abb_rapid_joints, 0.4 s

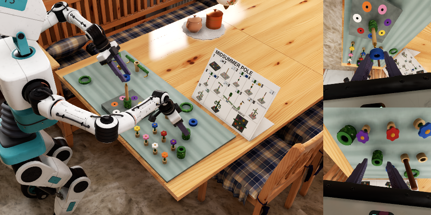R joints 90 65 -98 85 76 -58 34, 600 -449 87, 45 -7 -89, 15 99 0, 60. L joints 102 12 -88 97 83 -65 37, 477 -128 237, 34 -45 -83, 80 60 1, 42. Torso joints 278. Base. Camera -152 -1432 1351, 40 62 -68, 84 -54 0
T_ROB_R: MoveAbsJ [90.1,65.2,-98.5,85.4,75.7,-58.3,34.2], vmax, fine, tool0;
T_ROB_R: g_MoveTo 60.2;
T_ROB_L: MoveAbsJ [102.3,11.7,-87.6,97.3,82.6,-65.3,36.5], vmax, fine, tool0;
T_ROB_L: g_MoveTo 42.0;
Set_torso [278.3];
Set_base [0.0,0.0,0.0];

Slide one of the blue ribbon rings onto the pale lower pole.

T_ROB_L: MoveAbsJ [101.5,11.9,-87.8,97.9,82.1,-64.5,36.6], vmax, fine, tool0;
T_ROB_L: g_MoveTo 36.0;
Set_base [0.1,0.1,0.0];
